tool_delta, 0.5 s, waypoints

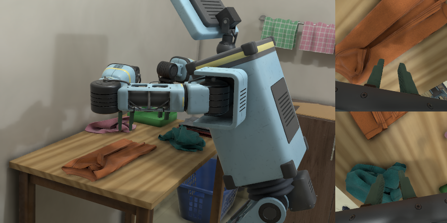R 25 538 1921, -1 100 0, -72 -1 70, 30. L -122 524 1669, 0 100 0, 98 0 20, 30. Base. Camera 1461, 2 26 97, 100 -8 0

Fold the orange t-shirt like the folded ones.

R547476522489512564503 L593499522497496449503 B500500500
